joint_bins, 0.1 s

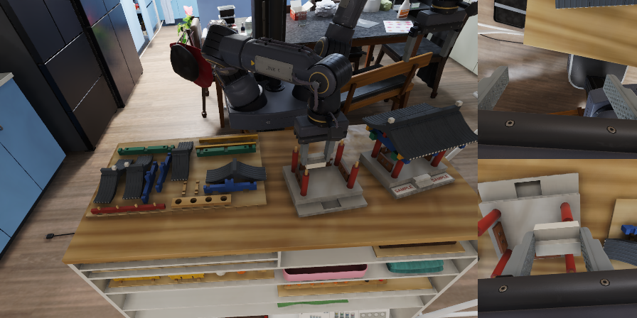R joints -6 58 40 52 -49 92 38, 592 -48 174, -1 -1 -100, -1 -100 1, 49. L joints 1 -5 -10 94 -21 87 -10, 340 372 287, 0 0 -100, 0 -100 0, 110. Torso joints 540. Base. Camera 1066 -274 650, -73 5 -68, 14 99 -8

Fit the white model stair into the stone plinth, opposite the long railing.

120 140 125 109 126 130 123 91 128 128 128 128 128 128 128 255 128 128 128 128
